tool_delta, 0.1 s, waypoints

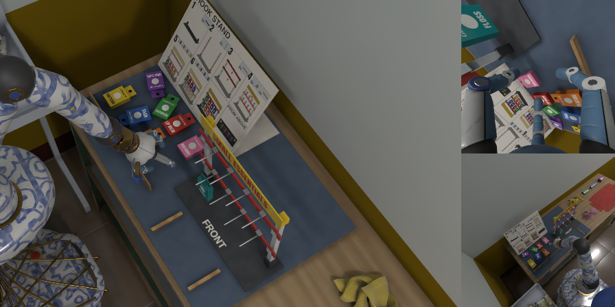R -119 1572 849, 48 86 17, -78 32 54, 67, tips 0 -42 147, 36 21 146, -36 21 147. Base. Camera 1674, 4 87 48, 100 -5 0

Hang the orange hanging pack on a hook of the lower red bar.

R468564506476532497499t500500500i500500500m500500500 B501500500
